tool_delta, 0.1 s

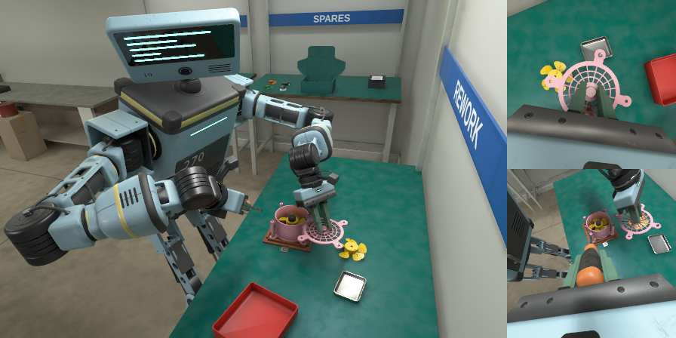R -65 494 702, 38 67 64, 86 0 -51, 30. L 165 620 755, 23 87 -43, -89 0 -46, 19. Base. Camera 751, -3 49 87, 100 6 0

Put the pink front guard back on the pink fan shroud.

R500500500500500500470 L461499480500499500481 B500500500
